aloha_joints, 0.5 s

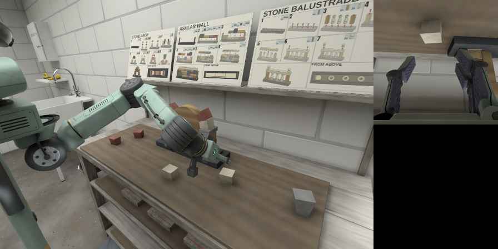R joints 13 114 94 105 -71 -102 -117, 593 -444 146, 73 2 -69, -4 100 -2, 72. Torso joints 600. Base. Camera 125 -730 498, 70 61 -37, 64 -77 -7
[0.236, 1.987, 1.642, 1.826, -1.235, -1.781, -2.047, 0.60, 0.600, 0.000, 0.000, 0.000]

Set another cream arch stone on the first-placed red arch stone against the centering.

[0.374, 1.904, 1.741, 1.650, -1.237, -1.829, -2.140, 0.60, 0.601, 0.000, 0.000, 0.000]
